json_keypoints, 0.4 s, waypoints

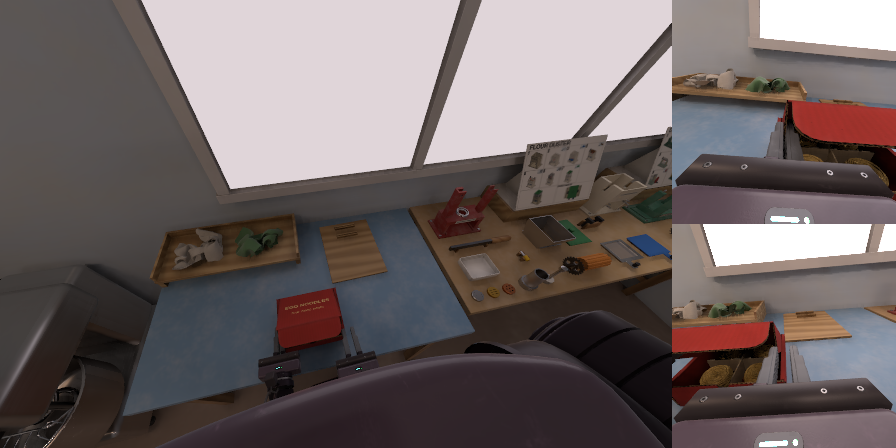R 292 -107 123, 98 -6 -17, -6 -100 1, 16. L 358 98 107, 99 -7 -10, -7 -100 0, 2. Base. Head -16 50. Camera 125 -18 862, 62 -18 -77, -27 -96 0
{"right": {"points": [173.7, -100.1, 143.1, 292.8, -88.9, 122.6, 290.8, -124.9, 123.0]}, "left": {"points": [239.1, 106.5, 119.4, 357.4, 87.4, 107.2, 358.9, 109.4, 107.3]}, "base": [0.0, 0.0, 0.000], "head": [-0.278, 0.874]}

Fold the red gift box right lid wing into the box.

{"right": {"points": [166.8, -115.7, 226.7, 275.2, -95.8, 176.1, 276.1, -131.9, 176.7]}, "left": {"points": [238.4, 105.0, 119.9, 356.8, 86.8, 107.0, 358.1, 106.9, 107.1]}, "base": [-0.1, 0.1, 0.000]}
